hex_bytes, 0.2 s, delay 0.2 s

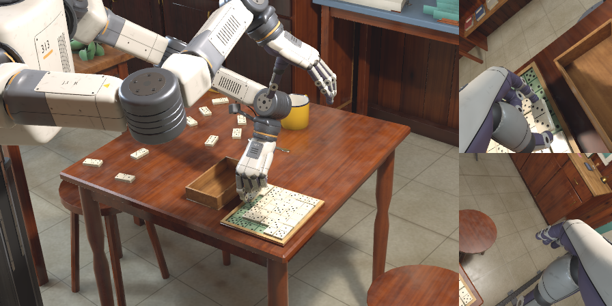R 112 609 1302, 0 100 0, 99 0 -13, 96, tips 15 -12 123, 21 106 124, 4 106 125, -13 107 122, -28 104 102. L 11 941 1463, 7 99 11, 56 -13 82, 31, tips 15 -14 124, 16 -74 125, 7 -45 63, -10 -43 56, -22 -42 51. Base. Camera 983, -2 49 87, 100 5 0

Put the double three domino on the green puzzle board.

8008008008008008000008008008008008008008008008008008008008008008008027ED8607F68167EDD70800800800800800800800800800800800800800800800800800800
